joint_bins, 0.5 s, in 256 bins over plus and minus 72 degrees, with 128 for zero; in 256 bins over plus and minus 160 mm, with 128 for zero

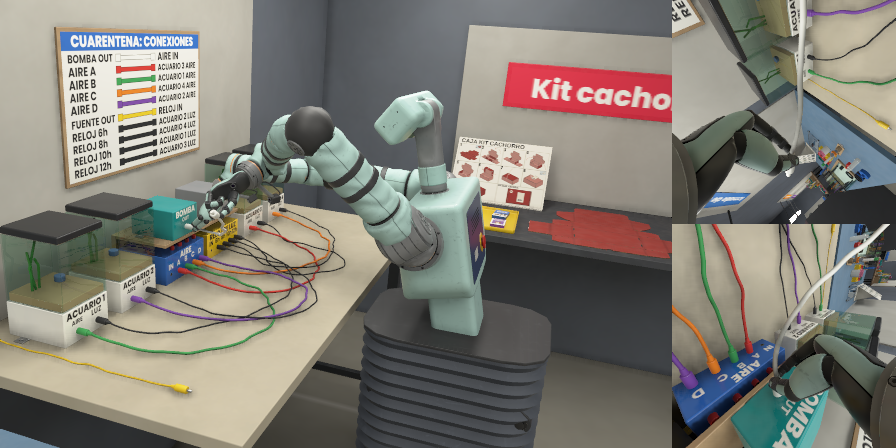R joints 103 25 -66 59 94 -67 -37, 695 50 965, 68 -19 -71, -5 95 -31, 0, tips 15 32 103, 14 47 104, 5 38 53. L joints 155 63 -130 117 129 -135 95, 469 336 1111, -30 88 -37, -95 -26 17, 0, tips 13 -31 104, 13 -48 105, 6 -38 55. Torso joints 164. Base. Camera -151 1435 1501, 30 -91 -30, -94 -33 7

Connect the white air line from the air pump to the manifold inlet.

129 131 125 134 128 129 132 0 128 125 130 128 131 129 128 128 130 128 128 128 128 128 128 128 0 128 128 128 128 128 128 128 128 128 128 128 128 128
